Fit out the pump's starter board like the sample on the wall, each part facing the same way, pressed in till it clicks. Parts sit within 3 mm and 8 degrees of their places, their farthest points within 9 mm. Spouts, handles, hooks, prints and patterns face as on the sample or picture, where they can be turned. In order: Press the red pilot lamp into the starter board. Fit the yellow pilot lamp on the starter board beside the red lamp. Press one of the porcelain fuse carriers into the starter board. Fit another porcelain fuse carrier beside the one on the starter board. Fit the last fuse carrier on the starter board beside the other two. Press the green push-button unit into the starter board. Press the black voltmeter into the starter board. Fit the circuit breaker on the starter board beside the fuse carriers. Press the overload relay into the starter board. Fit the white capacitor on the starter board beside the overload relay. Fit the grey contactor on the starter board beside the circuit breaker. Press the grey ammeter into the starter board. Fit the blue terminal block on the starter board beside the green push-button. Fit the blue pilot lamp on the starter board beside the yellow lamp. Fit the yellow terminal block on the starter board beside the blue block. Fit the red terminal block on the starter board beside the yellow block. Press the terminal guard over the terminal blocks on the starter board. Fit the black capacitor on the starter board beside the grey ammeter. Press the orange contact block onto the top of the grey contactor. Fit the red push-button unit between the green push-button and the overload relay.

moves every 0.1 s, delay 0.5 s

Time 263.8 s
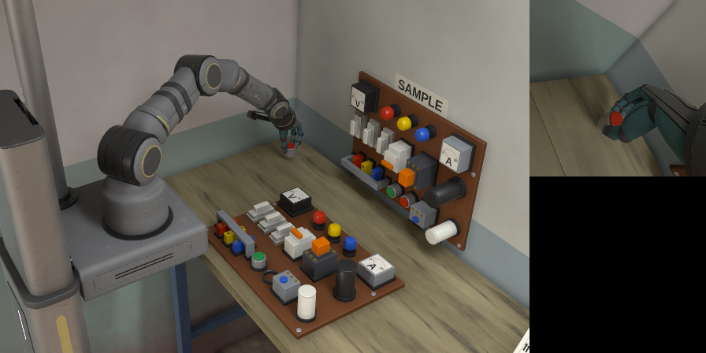C534 R519763666500600500556500583025t513519604i518556605m503557605e466669594

R492486434499494500500
R492488434500494500500
R493489433500494500500
R493490433500494501500
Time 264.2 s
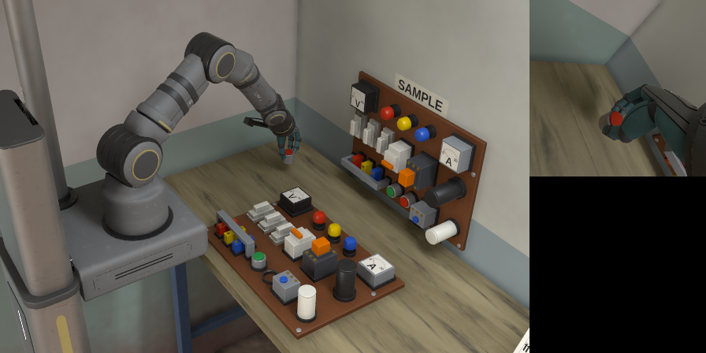C534 R517757648500600501552500585024t513520604i518556605m504557605e473656581

R493491433500494501500
R493493433500494501500
R494494432500494501500
R493494433500494500500
